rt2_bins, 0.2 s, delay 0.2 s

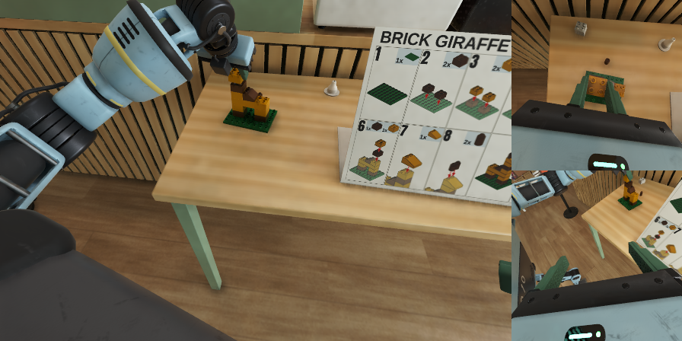R 382 -114 275, 20 79 -57, 97 -25 -1, 110. L 705 311 135, 59 10 -80, 11 -99 -4, 31. Base. Camera 212 32 435, 59 27 -76, 42 -91 0

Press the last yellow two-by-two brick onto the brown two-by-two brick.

0 128 128 128 128 128 128 0 130 128 124 126 134 129 255 128 128 128
